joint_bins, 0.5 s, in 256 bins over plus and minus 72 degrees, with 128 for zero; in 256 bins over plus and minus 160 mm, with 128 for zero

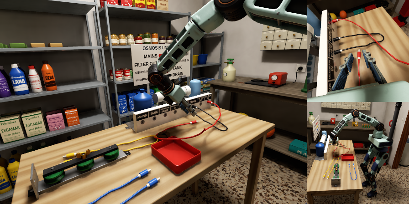R joints 11 62 19 77 121 -76 141, 560 -169 79, -22 -64 -74, -95 30 2, 37. Torso joints 415. Camera 182 513 379, 64 -70 -30, -75 -66 -4

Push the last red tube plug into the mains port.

122 139 125 115 130 118 132 68 128
